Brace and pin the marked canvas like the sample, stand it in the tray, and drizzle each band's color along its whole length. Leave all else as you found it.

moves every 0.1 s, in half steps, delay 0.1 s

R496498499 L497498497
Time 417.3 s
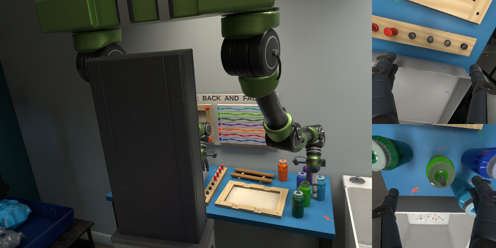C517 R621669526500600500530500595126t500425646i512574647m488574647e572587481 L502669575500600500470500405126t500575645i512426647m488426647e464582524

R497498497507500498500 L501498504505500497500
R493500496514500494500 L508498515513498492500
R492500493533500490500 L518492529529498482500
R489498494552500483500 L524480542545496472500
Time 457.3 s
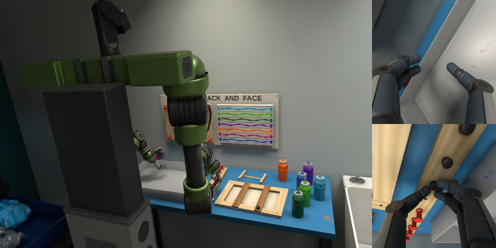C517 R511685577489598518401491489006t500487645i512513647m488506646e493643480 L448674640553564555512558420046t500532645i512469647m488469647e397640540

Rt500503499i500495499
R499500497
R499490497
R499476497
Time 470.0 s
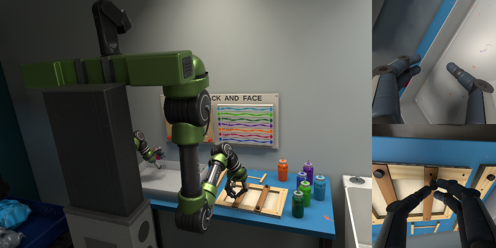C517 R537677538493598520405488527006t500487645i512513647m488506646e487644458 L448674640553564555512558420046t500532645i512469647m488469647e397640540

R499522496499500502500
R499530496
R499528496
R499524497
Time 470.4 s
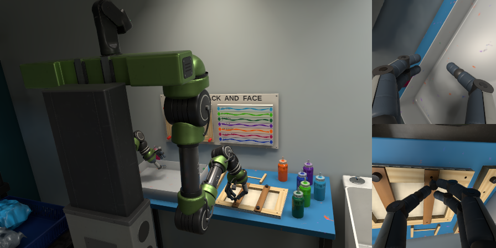C517 R537681538493598520405487527006t500487645i512513647m488506646e487644457 L448674640553564555512558420046t500532645i512469647m488469647e397640540

R501518498
R500512500
hold
hold
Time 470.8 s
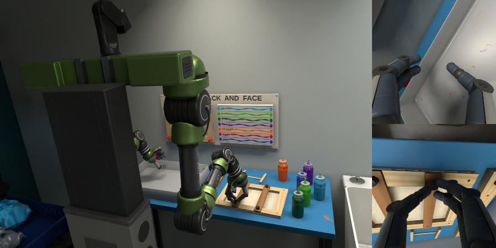C517 R537683538493598520405487528005t500487645i512513647m488506646e487644456 L448674640553564555512558420046t500532645i512469647m488469647e397640540

hold
R501502496503500505500t500507498i500491497m500497499
R502506494505500510500t500514494i500485494m500491496
R502514492508500513500t500522489i500478490m500485492
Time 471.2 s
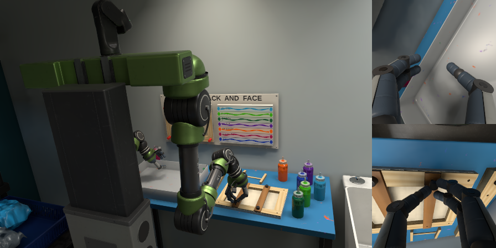C517 R537683538491597521405485527003t500488645i512513647m488503645e487644456 L448674640553564555512558420046t500532645i512469647m488469647e397640540

R502522492510500516500t500523487i500475487m500485491
R504528493510500516500t500521489i500473487m500489494
R504526493508502513500t500519490i500472486
R502522494505502510500t500517492i500470485
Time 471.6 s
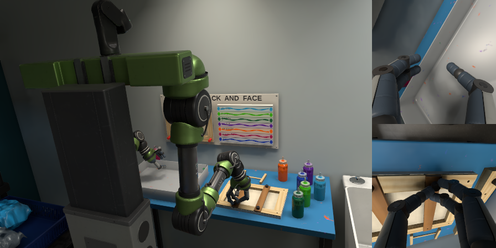C517 R538686537482595526407475526000t500493642i512515648m488498642e485643456 L447674640553564555512559420046t500532645i512469647m488469647e397640540

Rm500491495
Rt500519490i500474488
hold
hold
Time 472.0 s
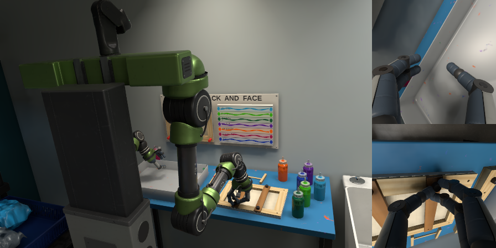C517 R538686537480594527408473527000t500494641i512516648m488498642e485643457 L447674640553564555512558420046t500532645i512469647m488469647e397640540

R498504499
R498496499t500514493i500479492m500493496
R498494499t500505498i500492498m500497499
R500496500t500499500i500501500m500501500
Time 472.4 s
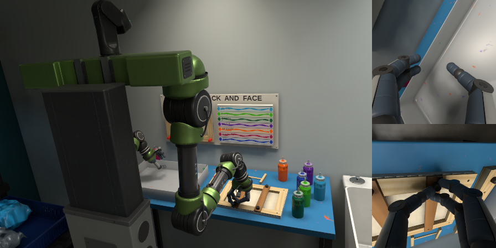C517 R538686537480594527408473527000t500493642i512517648m488498642e485644457 L448674640553564555512558420046t500532645i512469647m488469647e397640540

Rt500498500i500502500m500502500
R500496500t500498499i500503499m500503500
R498484499501498498500t500497499i500504499m500504500
R496470501499494497500t500486502i500511499m500520503
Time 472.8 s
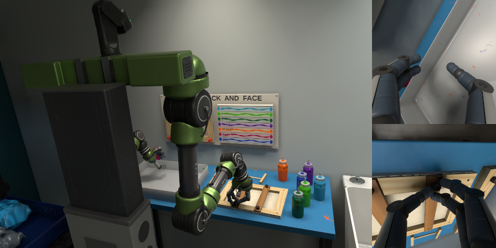C517 R538685537480594527408473527003t500490642i512520648m488501642e485644457 L448674640553564555512558420046t500532645i512469647m488469647e397640540

R488470498492480491500t500477503i500516499m500530504
R478476495487466483500t500480503i500512499m500527503
R469488492482454477500t500487502i500506499m500518502
R465494493481450475500t500494501m500509501
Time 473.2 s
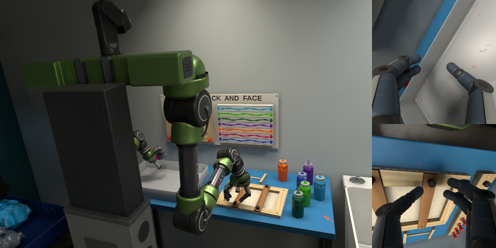C517 R535681537484597518403482513045t500469645i512533647m488529646e486643456 L448674640553564555512558420046t500532645i512469647m488469647e397640540

R465498493481448475500
R465500493481448475500
R471502493484456478500t500499500
R477506495487464481500
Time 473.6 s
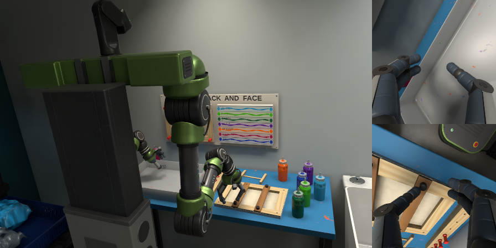C517 R530681536495600504401496485049t500467645i512533646m488532647e486643451 L448674640553564555512558420046t500532645i512469647m488469647e397640540

R485518495
R491530495
R495534496
R496540494
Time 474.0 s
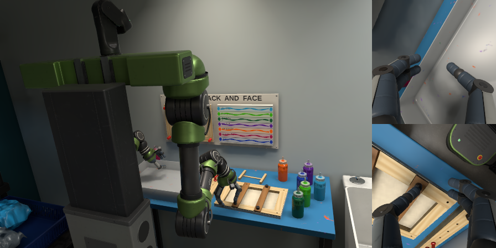C517 R528683535502600501403502476051t500465645i512533646m488532647e487642449 L447674640553564555512559420046t500532645i512469647m488469647e397640540

R496536494499500504500
hold
Rt500501502
hold
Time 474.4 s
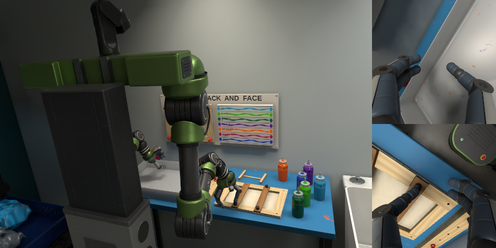C517 R528685535504600502403504476051t500465644i512533646m488532647e487642448 L447674640553564555512559420046t500532645i512469647m488469647e397640540

hold
R497510495
R494494498t500504502i500496500m500496500
R479476514498494512500t500512501i500488500m500488500
R455462534503488516500t500512500m500488500
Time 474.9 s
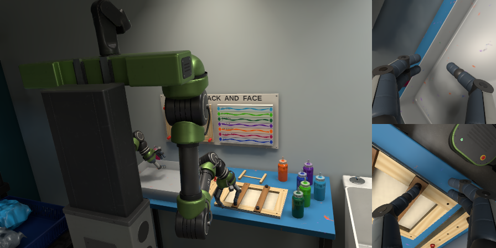C517 R528684535503600501403503476049t500465646i512532646m488531647e487643449 L447674640553564555512558420046t500532645i512469647m488469647e397640540

R424458560511480518500t500514499i500488500m500488500
R400464575515474519500t500505498i500497499m500497499
R387472583517470520500t500513495i500491497m500491497
R392480581517472520500t500502500i500499500m500498500
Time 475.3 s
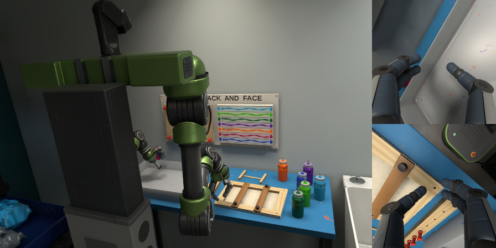C517 R515678545493600506407496464024t500479645i512520646m488520646e490643454 L448674640553564555512559420046t500532645i512469647m488469647e397640540

R417496562513478517500t500510497i500492498m500491498
R447512540509486511500t500497503i500501502m500501502
R475514517t500504499i500496499m500496499
Rt500512495i500490497m500490496
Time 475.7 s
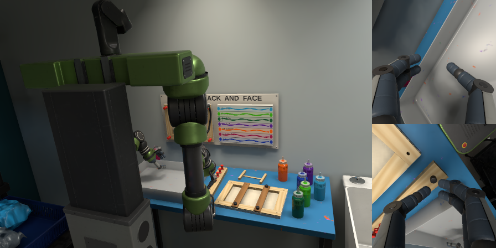C517 R502677556484598511412491453013t500485644i512516645m488514646e492644458 L448674640553564555512558420046t500532645i512469647m488469647e397640540

R498502499t500497501i500501501m500502501
hold
Rm500508503
hold
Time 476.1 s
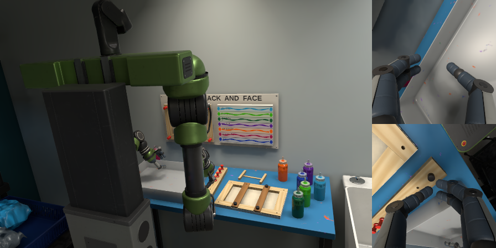C517 R501678556483598512413491452013t500484644i512515646m488514646e492644458 L448674640553564555512558420046t500532645i512469647m488469647e397640540

R501504498
R501512498
R501522498
R503530499
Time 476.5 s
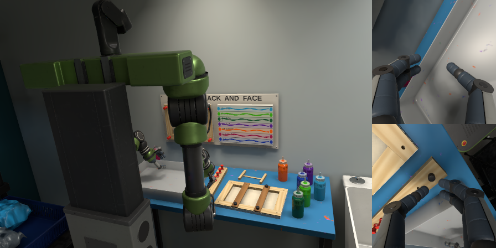C517 R501679556483598512413491452018t500482645i512517647m488517647e492644457 L448674640553564555512558420046t500532645i512469647m488469647e397640540

R503532499
R503530499
R501522498t500504500i500495500m500495500
hold
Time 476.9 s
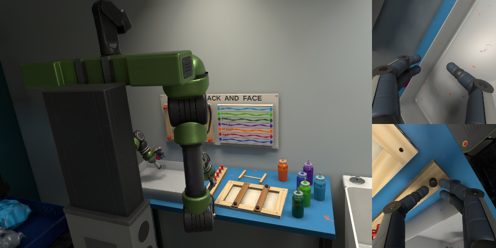C517 R502685557483598512413490452018t500482645i512517647m488517647e492644456 L448674640553564555512558420046t500532645i512469647m488469647e397640540

Rt500504500i500495500m500495500
Rt500505500m500494500
Rt500505500i500500499m500494500
Rt500501500m500494500
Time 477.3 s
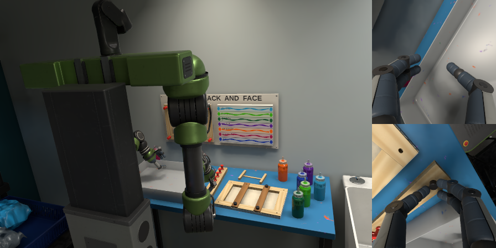C517 R502685557483598512413491452010t500485646i512513647m488511647e492644456 L448674640553564555512558420046t500532645i512469647m488469647e397640540

Rm500494500
Rt500504498i500495499m500498499
Rt500505498m500499498
hold
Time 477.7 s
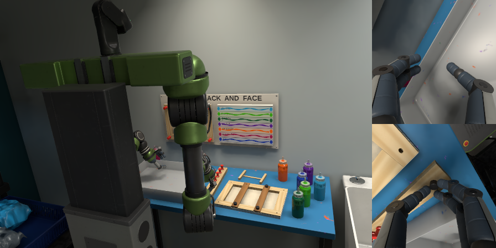C517 R502685557483598512413491452006t500486645i512513646m488505647e492644456 L448674640553564555512558420046t500532645i512469647m488469647e397640540

hold
hold
R499496497
R499486497
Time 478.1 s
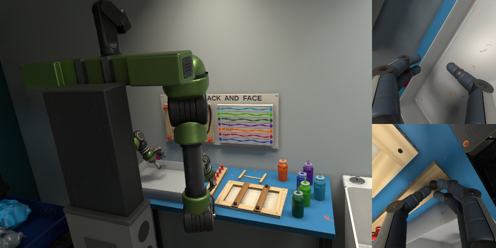C517 R502685557483598512413491452006t500487645i512513647m488505645e492644456 L448674640553564555512558420046t500532645i512469647m488469647e397640540

R499468497
R501446498t500503499i500495498
R521440507500506500500t500502500m500501501
R556448522500514500500
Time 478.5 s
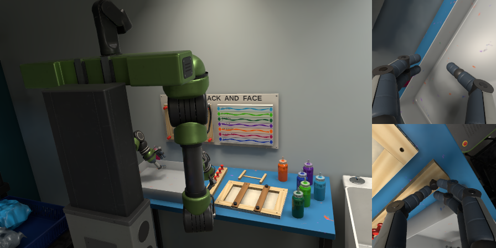C517 R502680556483598512413491452005t500487645i512513647m488505645e492644458 L448674640553564555512558420046t500532645i512469647m488469647e397640540

R595466539499524502500
R622482552499530502500t500503499i500496499
R635492556499534502500
R639496558500536500500
